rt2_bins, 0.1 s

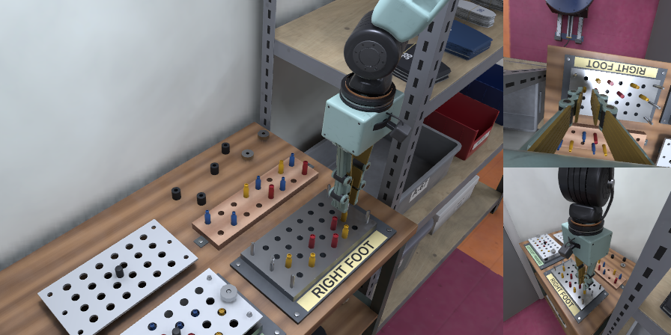R 653 391 950, 1 0 -100, -20 98 0, 20. Base. Camera 153 949 1688, 61 -41 -68, -54 -84 1

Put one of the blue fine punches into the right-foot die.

0 137 142 131 128 128 128 226 128 128 128
